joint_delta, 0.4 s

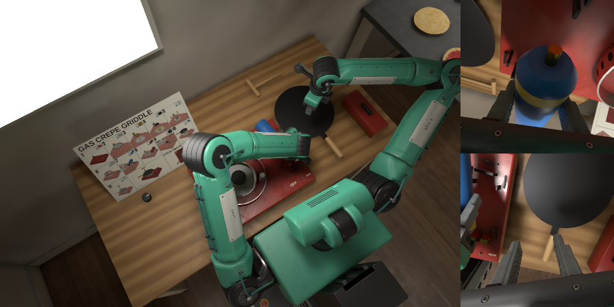R joints 135 60 -111 124 -62 94 -144, 428 -280 252, 0 -1 -100, 42 -91 1, 42. L joints 135 -11 -114 115 -90 63 -49, 432 -128 141, 55 0 -83, -12 99 -7, 51. Torso joints 599. Base. Camera 74 235 1280, 33 -16 -93, -52 -85 -4

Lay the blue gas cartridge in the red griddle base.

R499498500500500499501500 L498462524502506507461490 B500500500
